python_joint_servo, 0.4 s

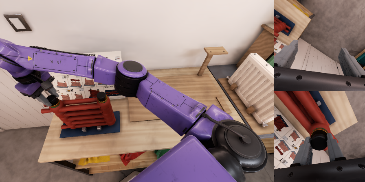R joints 91 -9 105 49 36 128 153, 552 92 271, 0 0 -100, -63 78 0, 35. L joints 169 2 -19 86 33 -100 12, 470 372 460, 0 0 -100, 0 100 0, 94. Torso joints 836. Base. Head -33 52. Camera 115 -41 695, 52 -34 -79, -54 -84 0
right.servo_j([1.594, -0.165, 1.829, 0.860, 0.625, 2.226, 2.678])
right.gripper.move(0.035)
left.servo_j([2.956, 0.027, -0.329, 1.509, 0.571, -1.742, 0.204])
left.gripper.move(0.094)
torso.move(0.836)
base.move(0.000, 0.000, 0.000)
head.move(-0.574, 0.902)

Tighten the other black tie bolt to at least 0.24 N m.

right.servo_j([1.598, -0.161, 1.825, 0.869, 0.631, 2.228, 2.654])
right.gripper.move(0.050)
left.servo_j([2.960, 0.026, -0.330, 1.514, 0.570, -1.740, 0.202])
head.move(-0.572, 0.901)
